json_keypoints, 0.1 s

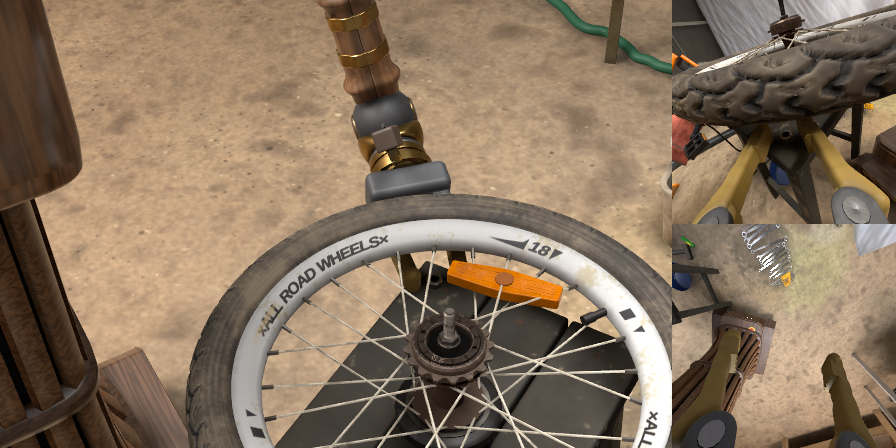R 475 -239 823, 0 0 -100, 0 -100 0, 100. L 160 464 507, 94 -29 -17, -29 -96 0, 31. Camera 826 40 1318, -66 32 -69, 48 87 -6
{"right": {"points": [475.0, -238.9, 942.6, 474.7, -178.9, 822.6, 474.6, -298.9, 822.5]}, "left": {"points": [47.3, 499.1, 527.4, 152.8, 439.9, 507.0, 167.9, 489.0, 507.0]}}

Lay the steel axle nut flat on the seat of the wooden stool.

{"right": {"points": [474.9, -239.0, 942.8, 474.8, -179.0, 822.8, 474.8, -299.0, 822.8]}, "left": {"points": [29.4, 503.4, 532.9, 134.8, 444.2, 511.8, 149.9, 493.4, 511.8]}}
